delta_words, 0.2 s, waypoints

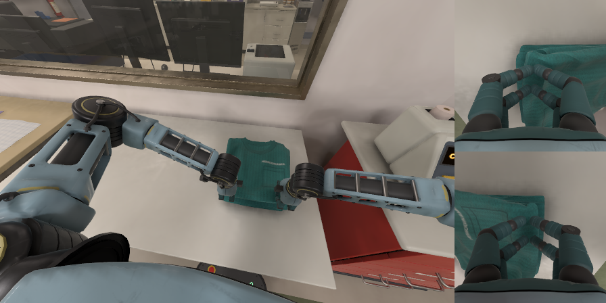R 207 549 233, 3 98 21, -15 21 -97, 4, tips 18 -14 128, 19 7 126, -19 7 126, -19 -10 127. L 4 550 264, 4 98 21, 15 -21 97, 0, tips 19 11 126, 19 -3 124, -19 -4 124, -19 7 125. Base. Head 15 50. Camera 660, 0 77 64, 100 0 0

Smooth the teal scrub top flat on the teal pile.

R right 1 up 28 away 7 tipnear 4 tipleft 1 open 24t500491503i500517505m500516505r500487505 L right 1 up 28 away 7 tipnear 4 tipleft 1 open 28t500512505i500479508m500481507r500515506 B500500500 E499500
